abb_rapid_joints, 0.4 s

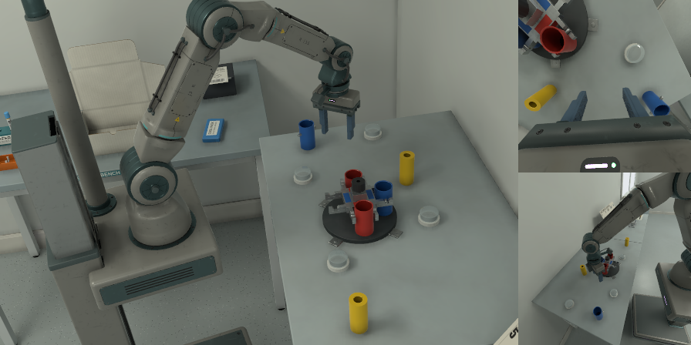R joints -3 28 10 100 -5 52 -28, 559 95 994, -1 0 -100, -68 73 1, 61. Torso joints 535. Base. Camera 30 -1281 1976, 17 78 -60, 95 -30 -11
MoveAbsJ [-3.2,28.0,9.9,100.5,-5.5,52.3,-27.8], vmax, fine, tool0;
g_MoveTo 61.2;
Set_torso [534.9];
Set_base [0.0,0.0,0.0];

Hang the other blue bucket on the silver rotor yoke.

MoveAbsJ [-19.1,31.3,6.1,98.6,-3.8,50.0,4.4], vmax, fine, tool0;
